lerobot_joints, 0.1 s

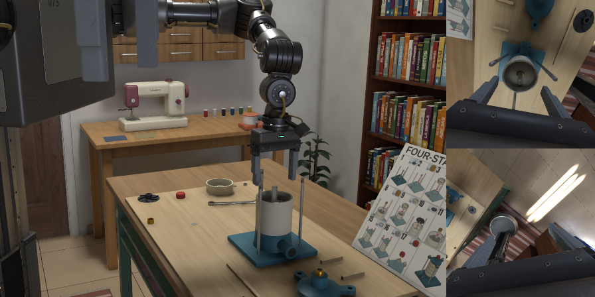R joints -19 135 28 111 -74 40 136, 425 -434 537, 0 0 -100, 0 -100 0, 110. L joints 91 35 -113 105 -68 -5 -74, 494 258 203, 0 0 -100, -80 -60 0, 88. Torso joints 929. Base. Camera 622 -880 579, -21 94 -26, 98 22 0
{"right_j1.pos": -19.2, "right_j2.pos": 135.4, "right_j3.pos": 28.3, "right_j4.pos": 111.1, "right_j5.pos": -73.5, "right_j6.pos": 39.5, "right_j7.pos": 136.2, "right_grip.pos": 100, "left_j1.pos": 91.3, "left_j2.pos": 34.8, "left_j3.pos": -112.8, "left_j4.pos": 104.6, "left_j5.pos": -68.2, "left_j6.pos": -4.5, "left_j7.pos": -74.5, "left_grip.pos": 80, "t1.pos": 929.3, "forward.pos": 0.0, "left.pos": 0.0, "turn_left.pos": 0.0}

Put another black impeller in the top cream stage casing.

{"right_j1.pos": -19.3, "right_j2.pos": 135.4, "right_j3.pos": 28.2, "right_j4.pos": 110.9, "right_j5.pos": -73.5, "right_j6.pos": 39.5, "right_j7.pos": 136.1, "right_grip.pos": 100, "left_j1.pos": 93.3, "left_j2.pos": 32.6, "left_j3.pos": -110.4, "left_j4.pos": 106.6, "left_j5.pos": -71.2, "left_j6.pos": -2.7, "left_j7.pos": -64.1, "left_grip.pos": 43, "t1.pos": 929.3, "forward.pos": -0.1, "left.pos": 0.0, "turn_left.pos": 0.0}
